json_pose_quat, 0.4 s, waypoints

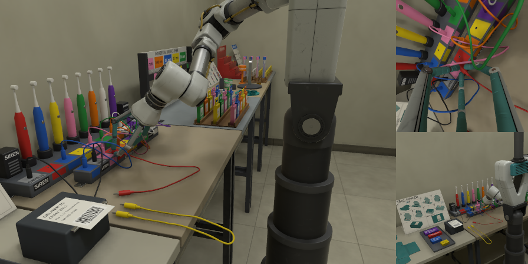R 535 -121 50, 65 -1 -76, -76 0 -65, 12, tips 0 -12 199, 12 5 200, -12 5 200. Base. Camera 45 644 391, 28 -91 -31, -96 -29 -1
{"arm": {"position": [0.535, -0.121, 0.050], "rotation": [0.239, -0.661, 0.667, -0.247], "gripper": 0.012, "thumb": [0.000, -0.012, 0.199], "index": [0.012, 0.005, 0.200], "middle": [-0.012, 0.005, 0.200]}, "base": [0.000, 0.000, 0.000]}

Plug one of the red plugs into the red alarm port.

{"arm": {"position": [0.534, -0.122, 0.044], "rotation": [0.269, -0.649, 0.656, -0.276], "gripper": 0.020, "thumb": [0.000, -0.016, 0.200], "index": [0.014, 0.008, 0.200], "middle": [-0.014, 0.008, 0.200]}}
